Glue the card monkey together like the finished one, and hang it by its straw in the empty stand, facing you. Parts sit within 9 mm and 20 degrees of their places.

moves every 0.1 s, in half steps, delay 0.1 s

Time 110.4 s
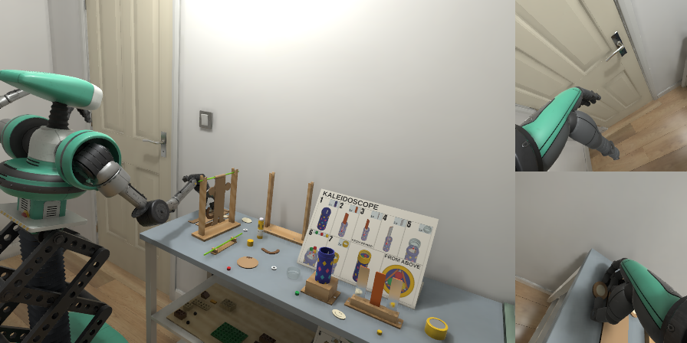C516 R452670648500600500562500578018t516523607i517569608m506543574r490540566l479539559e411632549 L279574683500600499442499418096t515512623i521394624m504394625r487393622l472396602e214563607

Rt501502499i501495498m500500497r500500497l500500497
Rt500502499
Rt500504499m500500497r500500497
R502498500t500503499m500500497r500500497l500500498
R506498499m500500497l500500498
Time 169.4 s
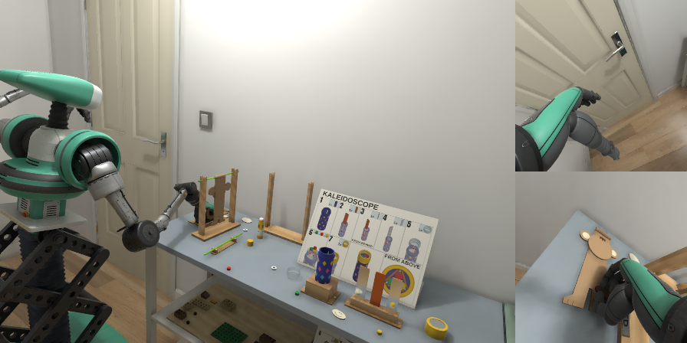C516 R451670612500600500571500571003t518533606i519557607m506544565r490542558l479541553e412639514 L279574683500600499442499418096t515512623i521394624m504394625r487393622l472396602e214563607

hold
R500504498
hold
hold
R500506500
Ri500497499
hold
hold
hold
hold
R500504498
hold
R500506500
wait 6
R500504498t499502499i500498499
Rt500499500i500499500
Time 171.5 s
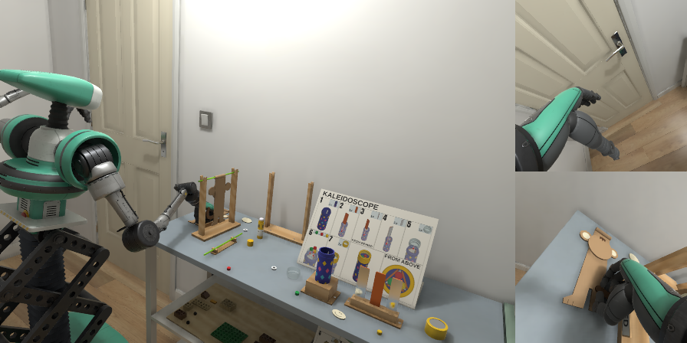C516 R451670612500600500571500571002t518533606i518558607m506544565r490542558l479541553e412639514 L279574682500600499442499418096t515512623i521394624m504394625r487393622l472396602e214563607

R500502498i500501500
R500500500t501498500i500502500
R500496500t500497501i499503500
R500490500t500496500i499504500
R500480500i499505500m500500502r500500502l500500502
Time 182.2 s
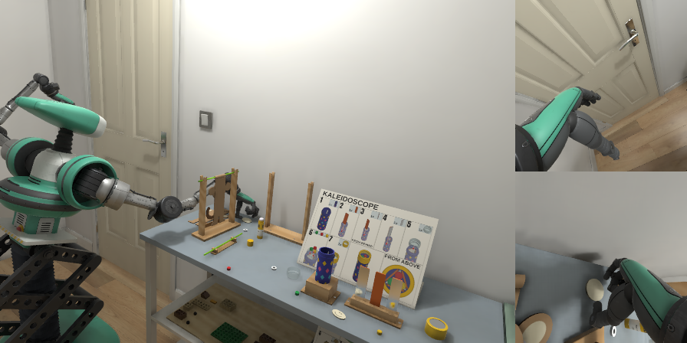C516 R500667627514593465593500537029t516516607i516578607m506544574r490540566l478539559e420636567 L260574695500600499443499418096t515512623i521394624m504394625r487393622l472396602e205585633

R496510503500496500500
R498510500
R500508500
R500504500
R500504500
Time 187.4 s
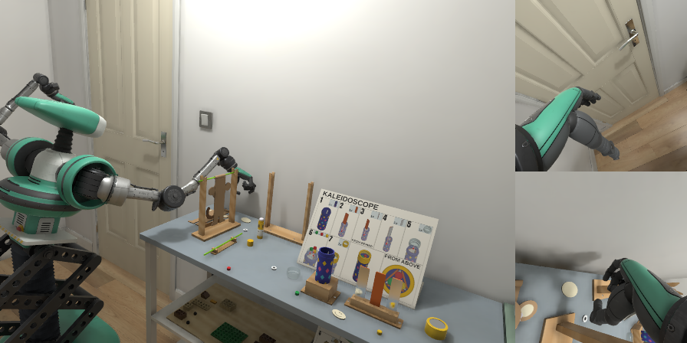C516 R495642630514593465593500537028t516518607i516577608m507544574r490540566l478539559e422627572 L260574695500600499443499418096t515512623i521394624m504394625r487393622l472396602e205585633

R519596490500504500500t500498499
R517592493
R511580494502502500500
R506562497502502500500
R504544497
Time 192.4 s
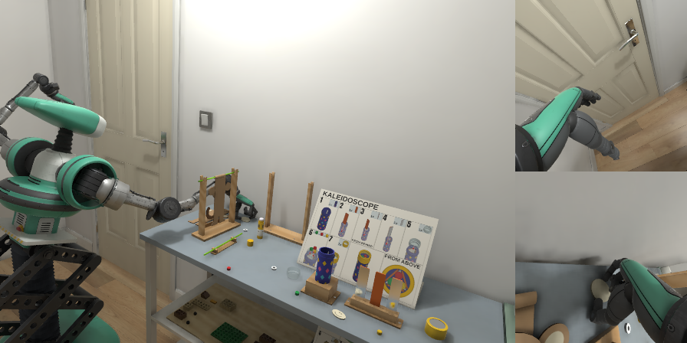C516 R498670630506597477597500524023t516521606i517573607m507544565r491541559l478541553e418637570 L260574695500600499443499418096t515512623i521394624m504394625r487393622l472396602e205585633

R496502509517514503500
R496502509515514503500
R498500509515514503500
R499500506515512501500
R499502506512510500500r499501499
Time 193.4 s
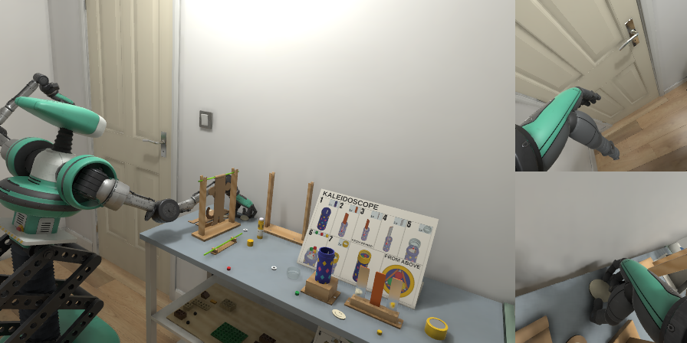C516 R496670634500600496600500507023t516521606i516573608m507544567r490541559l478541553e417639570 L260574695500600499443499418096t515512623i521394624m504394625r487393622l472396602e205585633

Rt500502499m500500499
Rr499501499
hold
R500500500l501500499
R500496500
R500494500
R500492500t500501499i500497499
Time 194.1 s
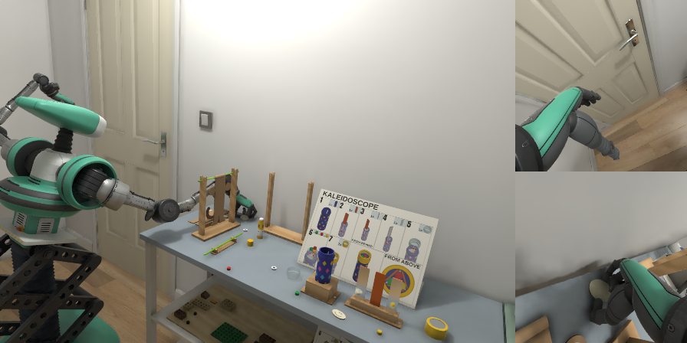C516 R496670634500600496600500507023t517521606i517573608m507544566r490542558l479541553e417638570 L260574695500600499443499418096t515512623i521394624m504394625r487393622l472396602e205585633

R500490500t500501500m500500501r500499501l500500501
R500488500
R500488500l500499502
R500490498
hold
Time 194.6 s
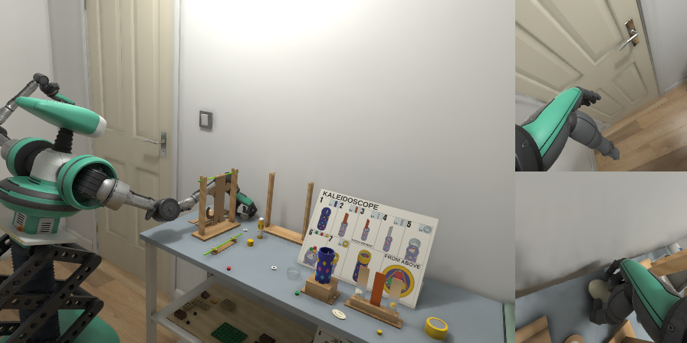C516 R496668634500600496600500507023t517520607i517572608m507544567r490541560l478540554e418638571 L260574695500600499443499418096t515512623i521394624m504394625r487393622l472396602e205585633

hold
R500500500
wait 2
R500496500
R500494500
R500492500
R500492500
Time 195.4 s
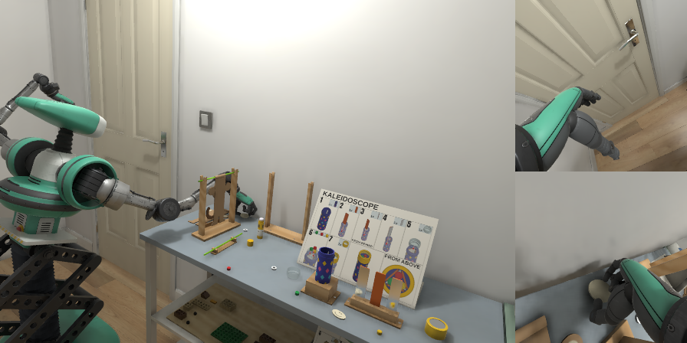C516 R496667634500600496600500507023t517520607i517572608m507544567r490541560l478540555e418637571 L260574695500600499443499418096t515512623i521394624m504394625r487393622l472396602e205585633

R500492500
R500492498
R500494498
R500494498
hold
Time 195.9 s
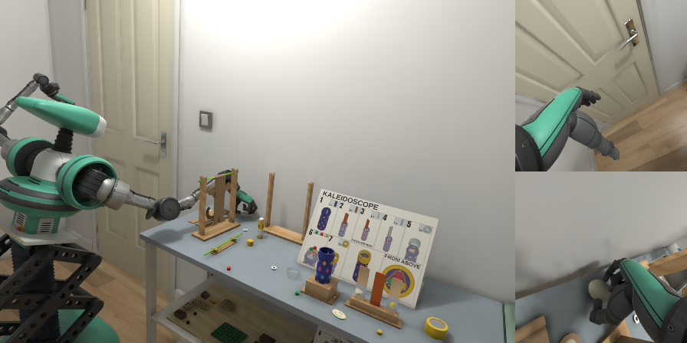C516 R496665634500600496600500507023t517520607i517572608m507544567r490541560l478540555e418637571 L260574695500600499443499418096t515512623i521394624m504394625r487393622l472396602e205585633

R500498500
hold
hold
R494476503
R487448507
R476418513
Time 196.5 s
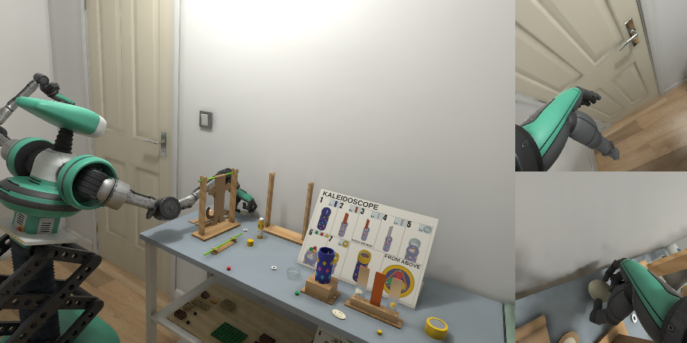C516 R496662635500600496600500507023t517520607i517572608m507544567r490541560l478540555e418636571 L260574695500600499443499418096t515512623i521394624m504394625r487393622l472396602e205585633

R465400519
R459388522
R461382522
R470378516
R481376510
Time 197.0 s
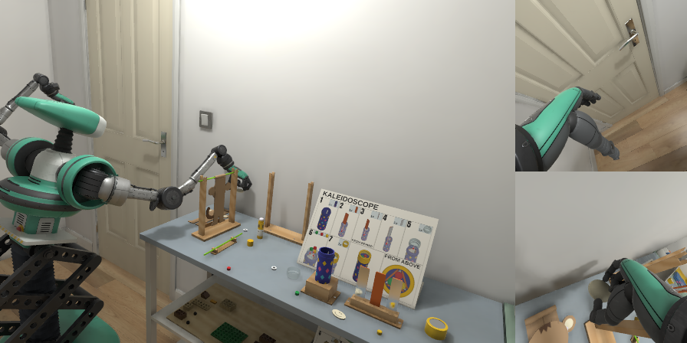C516 R487631640501600496600499507023t517520607i517572608m507544567r490541560l478540555e419624579 L260574695500600499443499418096t515512623i521394624m504394625r487393622l472396602e205585633

R491374504
R498374498
R502376491500498502500
R512384477500496500500
R530416445500490500500
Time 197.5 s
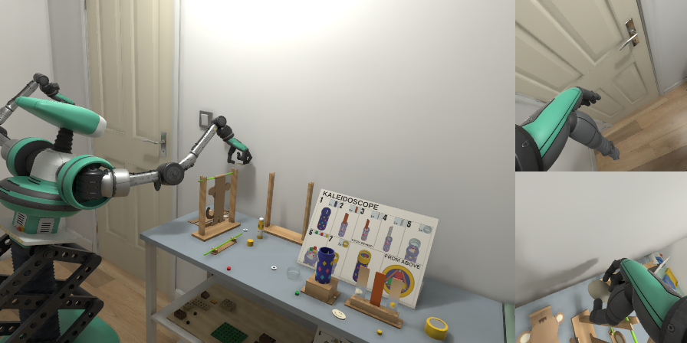C516 R486601640500600496600501508023t517520607i517572608m507544567r490541560l478540555e418604584 L260574695500600499443499418096t515512623i521394624m504394625r487393622l472396602e205585633

R551454413500482500500
R563484392502478500500
R564496388502478500500
R562500388500478500500
R563498390500478500500
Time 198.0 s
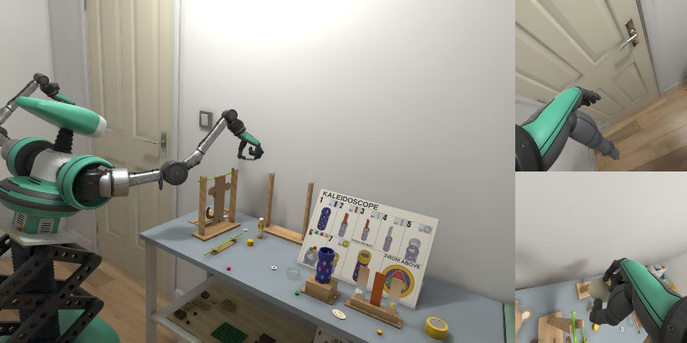C516 R500592616500600496597501525023t517520607i517572608m507544567r490541560l478540555e425598573 L260574695500600499443499418096t515512623i521394624m504394625r487393622l472396602e205585633

R563500390500478500500t499503499i500496500m500500501r500500501
R561508393500478500500t500504498r500501500l501501499
R550540411500482498500m500500499
R537576436500488498500i501495498r500501499e519558448
R520604468498494498500r500500499l500500499
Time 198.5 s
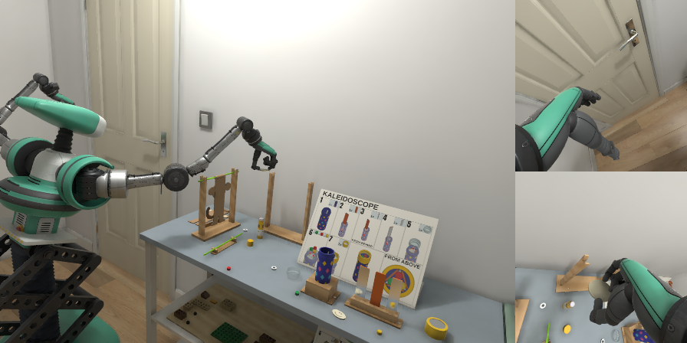C516 R515598590501600497591501542022t517521606i516573609m507544567r490542560l479541554e431598558 L260574695500600499443500418096t515512623i521394624m504394625r487393622l472396602e205585633

R508616490t500502499i501496498
R500624502t499502499m500500501r500499500l501500500
R500624500l501500501
R500618500r500500501
R500608500
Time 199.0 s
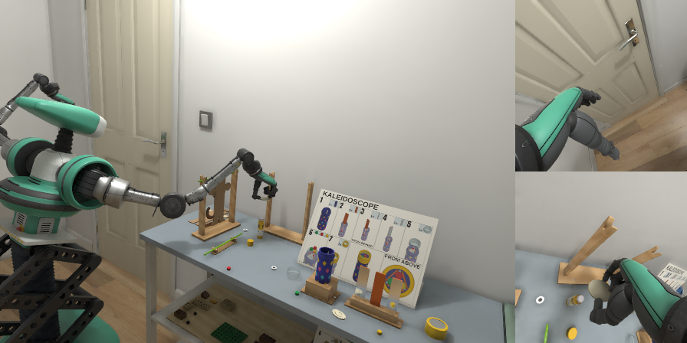C516 R517632587501600496590501543022t516521606i517573608m507544567r490541559l479541554e430626547 L260574695500600499443499418096t515512623i521394624m504394625r487393622l472396602e205585633

R500584502
R500556500
R500526500
R498508500
hold
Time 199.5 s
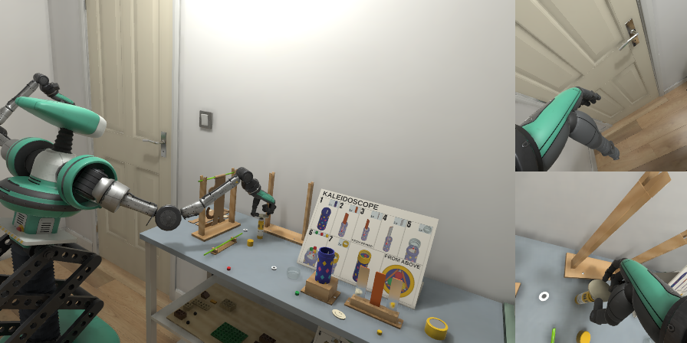C516 R517646587501600496590501543022t516521606i517573608m507544567r490542560l479541554e427633545 L260574695500600499443499418096t515512623i521394624m504394625r487393622l472396602e205585633

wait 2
R502500500
R502504500
R502506500
hold
R500502500
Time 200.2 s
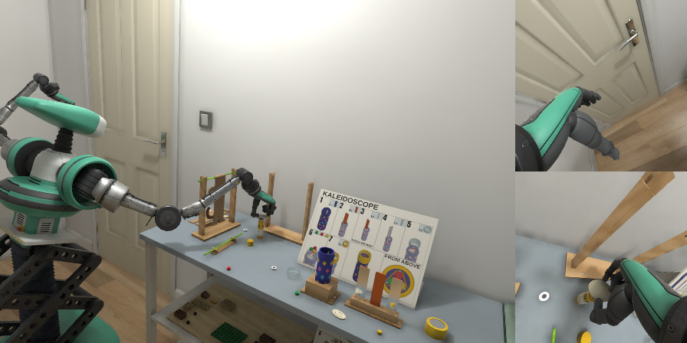C516 R517647587501600496590501543022t516521606i517573608m507544567r490542560l479541554e427634545 L260574695500600499443499418096t515512623i521394624m504394625r487393622l472396602e205585633

R500502500
R500502500
R500502500
hold
R500502498
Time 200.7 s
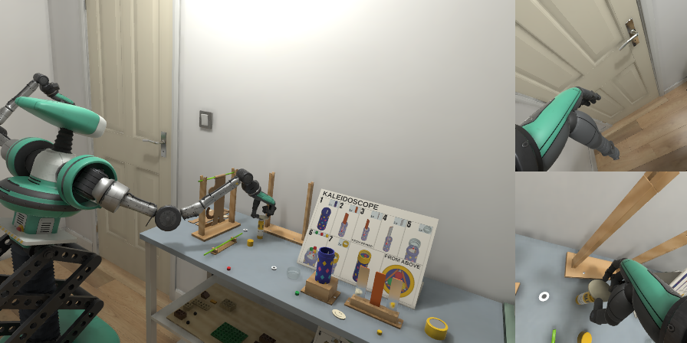C516 R517647587501600496590501543022t516521606i517573608m507544567r490542560l479541554e427634545 L260574695500600499443499418096t515512623i521394624m504394625r487393622l472396602e205585633

R500502498
R500502500
R500502500
R500504500
R500500500
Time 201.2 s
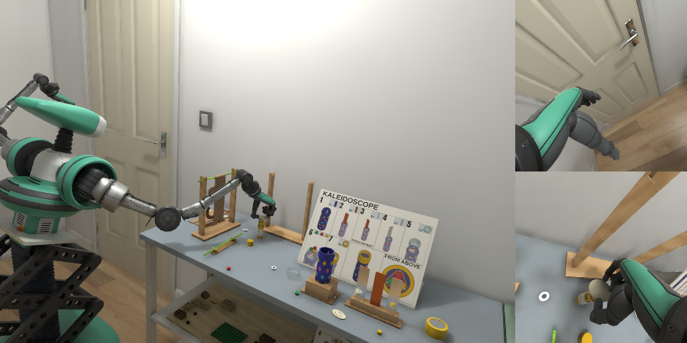C516 R517648587501600496590501543022t516521606i517573608m507544567r490542560l479541554e427634545 L260574695500600499443499418096t515512623i521394624m504394625r487393622l472396602e205585633

hold
hold
hold
hold
hold
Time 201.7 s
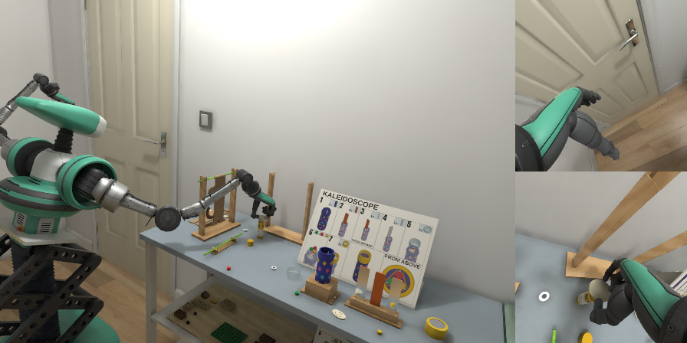C516 R517648587501600496590501543022t516521606i517573608m507544567r490542560l479541554e427634545 L260574695500600499443499418096t515512623i521394624m504394625r487393622l472396602e205585633

R498500498503498495500t500502500m500500501
R498500498505498493500
R500500498498500502500
R502502500493500516500
R502496500492500514500
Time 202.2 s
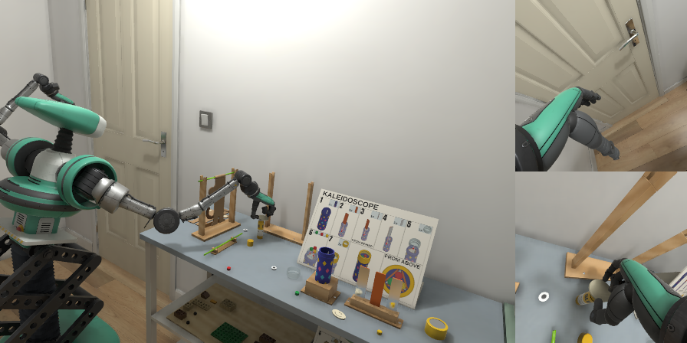C516 R517648587501600496590501544022t516521607i517573608m507544568r490542560l479541554e427633545 L260574695500600499443499418096t515512623i521394624m504394625r487393622l472396602e205585633

R498492500
R493492495
R488496492
R491502494
R496508499
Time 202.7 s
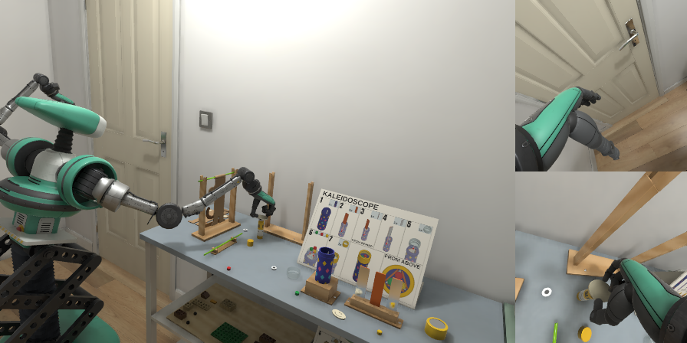C516 R516647586496600494590506544023t516521607i517572608m507544568r490542560l479541554e427632545 L260574695500600499443499418096t515512623i521394624m504394625r487393622l472396602e205585633

R500506500
R500504500502500500500
R500502500506500491500
R498500500509500482500
R498496500508500486500
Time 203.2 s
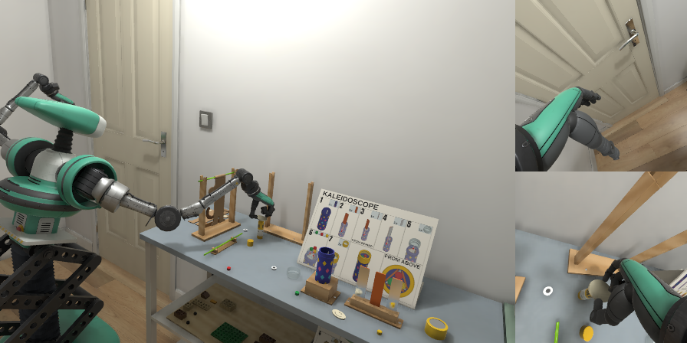C516 R515648586499600496590503544023t516520607i517572608m507544568r490542560l479541554e426635544 L260574695500600499443499418096t515512623i521394624m504394625r487393622l472396602e205585633

R498490498
R493492495500500498500
R489498494
R491506496
R496508499
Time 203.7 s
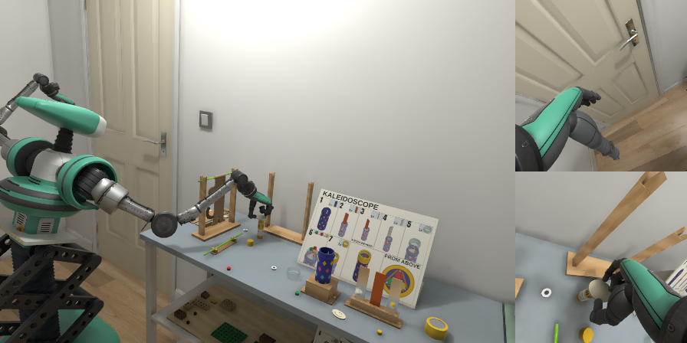C516 R514647585506600499590495544023t516521607i517572608m507544568r490542560l479541554e424640540 L260574695500600499443499418096t515512623i521394624m504394625r487393622l472396602e205585633

R500506500
R500500500500500502500
R502500500496500511500
R502500500491500518500t501503499
R502500500494500509500
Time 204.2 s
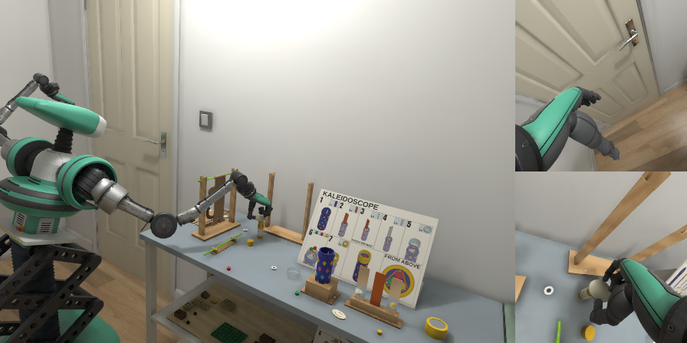C516 R513648585501600497590501544023t516521607i517572608m507544568r490542560l479541554e426636542 L260574695500600499443499418096t515512623i521394624m504394625r487393622l472396602e205585633

R500500500501500496500
hold
hold
R500500500
hold
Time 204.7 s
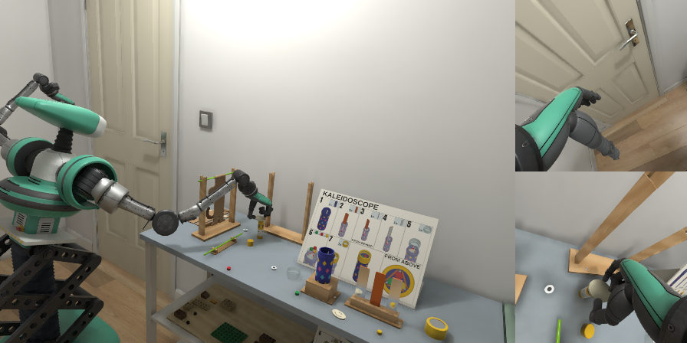C516 R513648585501600496590501544023t517520607i517572608m507544568r490542560l479541554e425637542 L260574695500600499443499418096t515512623i521394624m504394625r487393622l472396602e205585633

hold
R500494500
R500490500
R500492498503500495500
R498500498504500491500
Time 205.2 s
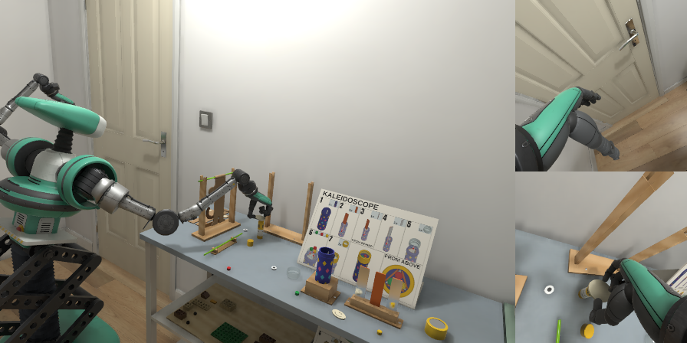C516 R513647585501600496590501544023t517520607i517572608m507544568r490542560l479541554e426637542 L260574695500600499443499418096t515512623i521394624m504394625r487393622l472396602e205585633

R498506498502500491500
R500510500
hold
R500502500500500502500
R500502500496500511500
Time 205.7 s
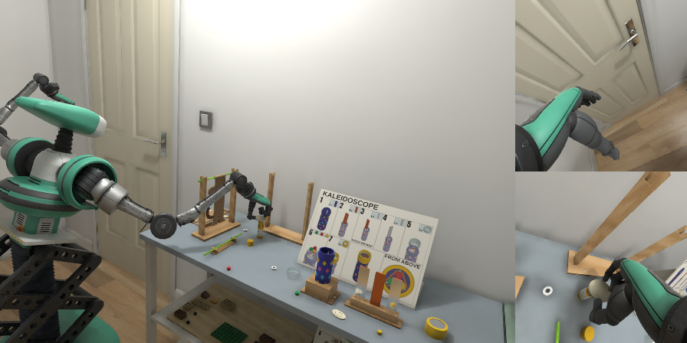C516 R514648585506600498590496544023t517520607i517572608m507544568r490542560l479541554e424640540 L260574695500600499443499418096t515512623i521394624m504394625r487393622l472396602e205585633

R502500502492500520500
R502496502493500516500
R502492500
R506494501
R511498504
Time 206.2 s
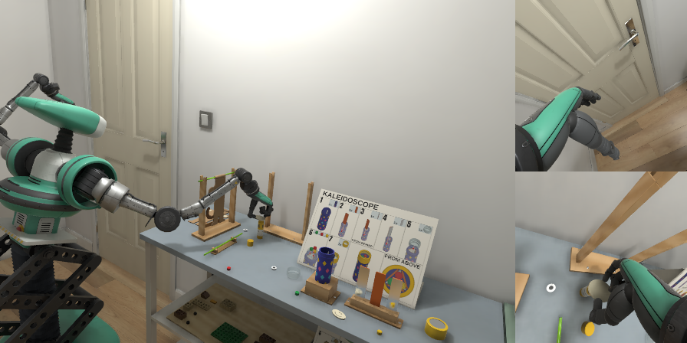C516 R513647585496600494590506544023t517520607i517572608m507544568r490542560l479541554e427634543 L260574695500600499443499418096t515512623i521394624m504394625r487393622l472396602e205585633

R509504504
R504508501
hold
R500504500502500498500
R498504500504500489500
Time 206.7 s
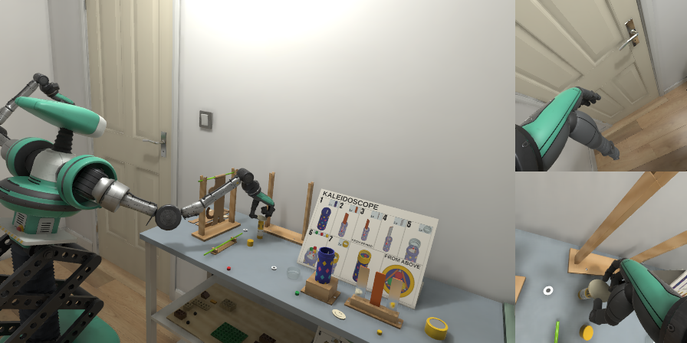C516 R515648586496600494590506544023t517520607i517572608m507544568r490542560l479541554e427633544 L260574695500600499443499418096t515512623i521394624m504394625r487393622l472396602e205585633

R498502500509500482500
R498496498508500486500
R500492500i500496499m500500499
R507492503r500500499
R511498506i500497499
